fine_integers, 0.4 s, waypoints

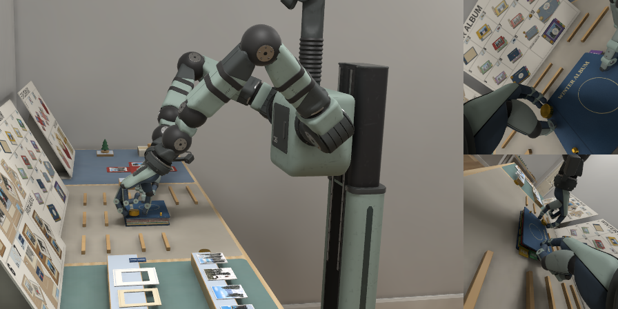R 498 30 15, 12 20 -97, 49 84 23, 0, tips 28 66 79, 24 93 102, 5 34 54, -8 31 49. L 544 197 36, 0 -1 -100, -100 10 0, 33, tips 13 -17 104, 20 -62 105, 6 -62 105, -9 -34 55. Base. Camera 655 1667 469, -22 -96 -19, -97 22 3
49783,2995,1503,7973,29542,3454,0,2778,6601,7938,2421,9280,10231,460,3352,5384,-845,3140,4943,54413,19708,3642,21077,-23199,54,3323,1267,-1652,10414,2015,-6239,10484,572,-6232,10504,-872,-3381,5540,0,0,0

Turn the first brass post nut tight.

49770,2722,828,7998,29623,3061,0,2722,6673,7962,2334,8297,10426,460,3354,5374,-842,3143,4933,54585,19621,3577,29178,-11410,100,3332,1263,-1663,10414,2016,-6245,10482,573,-6216,10501,-870,-3382,5550,9,13,2
